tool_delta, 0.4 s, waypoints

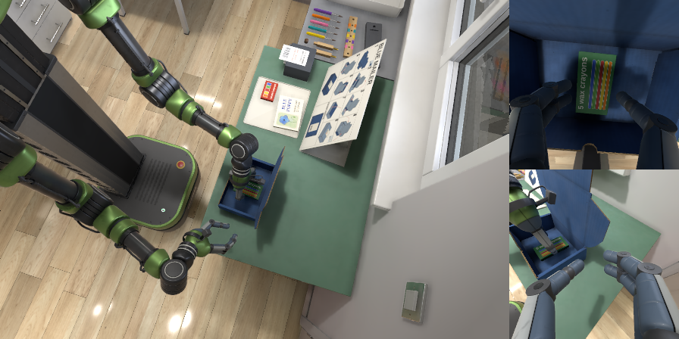R -48 1070 104, 78 53 32, 49 -20 -85, 27, tips 0 -23 146, 12 22 147, -12 22 147. L 10 1192 291, 15 99 -4, -35 2 -94, 65, tips 0 42 145, 12 -40 147, -12 -40 147. Base. Camera 1995, 3 96 29, 100 -3 0

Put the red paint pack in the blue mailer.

R500500501500500500501t500499500i500500500m500500500 L505458441500499500536t500517500i500483500m500483500 B500499500
